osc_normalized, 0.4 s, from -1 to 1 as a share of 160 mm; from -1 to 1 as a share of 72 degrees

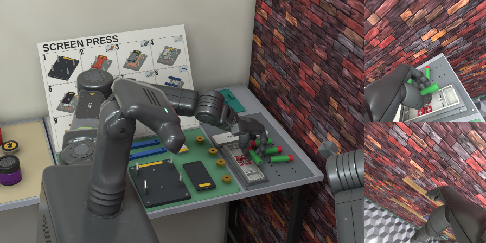R 537 -170 242, 0 0 -100, 100 0 0, 96, tips 15 -12 123, 21 106 124, 4 106 125, -13 107 122, -28 104 102. L 561 377 52, 17 -6 -98, -98 -11 -16, 13, tips 15 -33 125, 24 -61 126, 6 -61 125, -10 -42 56, -22 -41 51. Base. Camera -88 -788 1017, 29 78 -55, 94 -34 1

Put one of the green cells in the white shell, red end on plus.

[0.002, 0.001, -0.001, 0.000, 0.000, 0.000, -1.00, 0.000, 0.000, 0.000, 0.000, 0.000, 0.000, 0.000, 0.000, 0.000, 0.000, 0.000, 0.000, 0.000, 0.000, 0.000, -0.029, 0.019, -0.062, -0.001, -0.010, -0.061, 1.00, 0.000, 0.000, 0.000, 0.000, 0.000, 0.000, 0.000, 0.000, 0.000, 0.000, 0.000, 0.000, 0.000, 0.000, 0.000, 0.000, 0.000, 0.000]
